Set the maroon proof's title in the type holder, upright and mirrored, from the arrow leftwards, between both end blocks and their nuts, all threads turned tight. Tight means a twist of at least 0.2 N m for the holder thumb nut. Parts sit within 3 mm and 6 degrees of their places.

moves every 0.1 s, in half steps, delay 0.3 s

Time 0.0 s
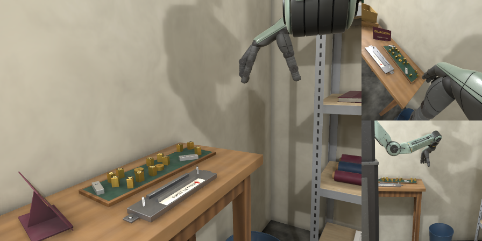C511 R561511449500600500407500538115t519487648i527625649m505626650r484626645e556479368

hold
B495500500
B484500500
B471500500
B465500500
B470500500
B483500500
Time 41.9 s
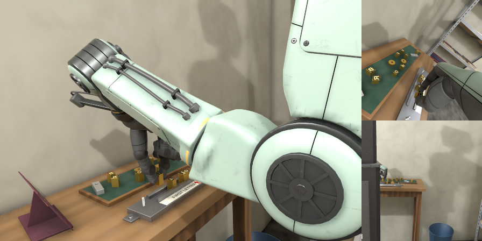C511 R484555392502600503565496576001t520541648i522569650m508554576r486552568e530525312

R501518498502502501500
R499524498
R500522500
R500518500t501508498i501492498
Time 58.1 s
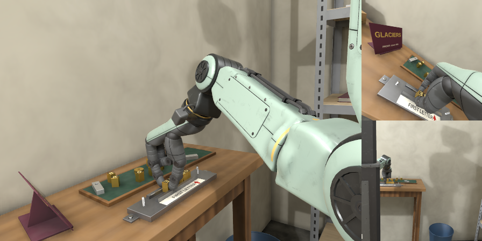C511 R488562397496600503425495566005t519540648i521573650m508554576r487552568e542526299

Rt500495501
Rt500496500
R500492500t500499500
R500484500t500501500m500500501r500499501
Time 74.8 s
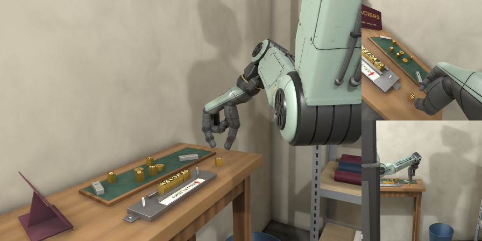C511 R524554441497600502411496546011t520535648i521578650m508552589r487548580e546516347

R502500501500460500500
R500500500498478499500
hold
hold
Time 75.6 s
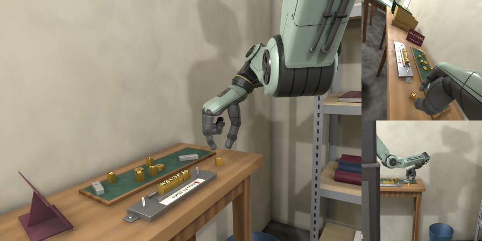C511 R524555442496600499401496483011t520535648i521578650m508552589r487548580e547503367

R490530493500504500500
R492530493
R497528497t500501500i500498500
R500520500t500504500i500495500
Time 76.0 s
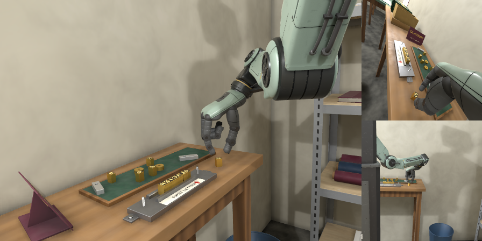C511 R523559441496600499401496484011t520535648i521578650m508552589r487548580e547504366

R500510500i500495500
Rt500504500i501495500
Rt500503500i501495500
Rt500503500i501494500
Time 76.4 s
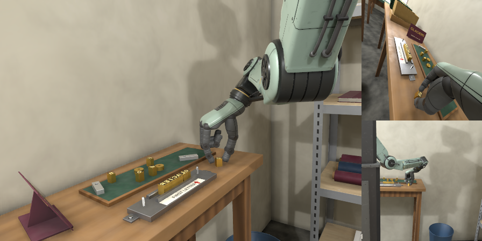C511 R522564440496600499401496485008t520537648i521575650m508552589r487548580e546505365

Rt500502499i500496498
Rt501507498i501493497m500500497r500500497
Rt501511497i501490496m500500496r500500496
R500494500t501511497
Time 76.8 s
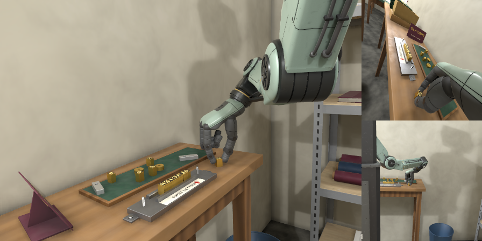C511 R522564440496600499401496485004t520539649i522572651m508552589r487548580e546505365

R500482500t501511497m500500496r500500496
R500468500m500500496
R499458498500502500500m500500496r500500497
R488458484500508500500i502490497m500500496r500501497
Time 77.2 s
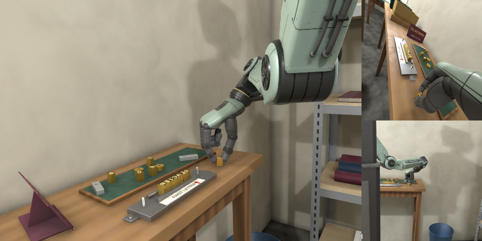C511 R522564440496600499401496485003t520539648i521571650m508552586r487548576e546505365

R476464470500514500500
R462476451500522500500m500500496r500501497
R451488439500530500500
R444496429500534500500m500501497r500501497
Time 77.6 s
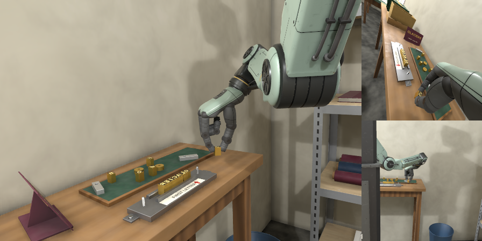C511 R520555438497600500401497490003t520540648i522571650m508552580r487549572e546506362

R441500424500536500500
R437502418499540502500
R432502413499542502500m500501499r500502499
R429502410499544502500
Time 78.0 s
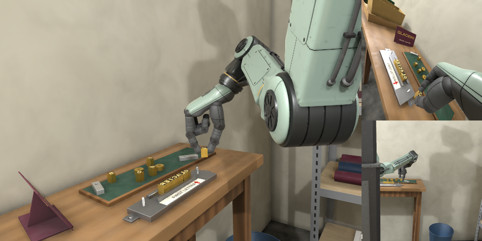C511 R510552424497600501401497513003t520540648i522571650m508553577r487550569e542517345

R429502410500544500500
R435504418500540500500
R449506434499532502500
R464510454499524502500
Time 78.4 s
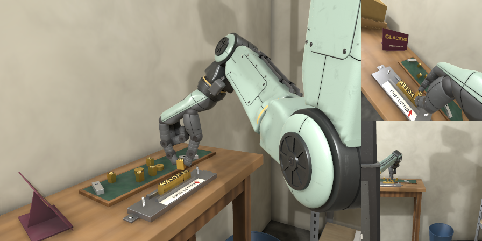C511 R495553405497600502411497545004t520540648i522571650m508554576r487552567e538525318

R479510473499514502500
R491508489499506502500
hold
R500502500
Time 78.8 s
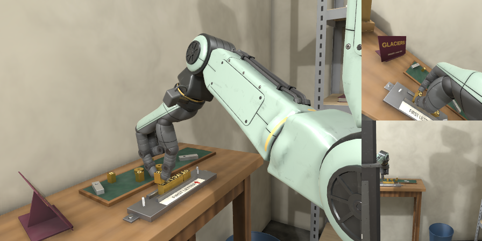C511 R484554392498600502423497564004t520540648i522571650m508554576r487552567e541526300

hold
hold
R500506500500502500500
R500514500499504498500
R500522500
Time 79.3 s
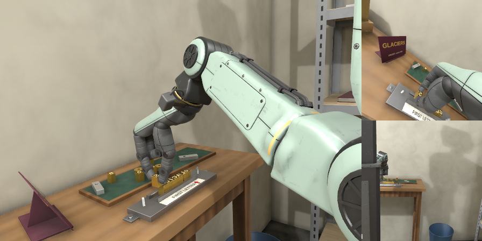C511 R484555391497600502424497565004t520540648i522571650m508554576r487552567e542526298

R499526502
R501522502
R503514503t502508498i501493498
R503510503500502500500t500503499i500498499
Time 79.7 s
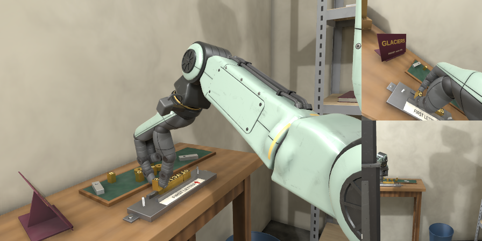C511 R484558391498600502425498566004t520540648i522571650m508554576r487552567e542526298

R503504503t500499500i500501500
R502502501500500500500
R501502502t500499500
Rt500499500i500501500
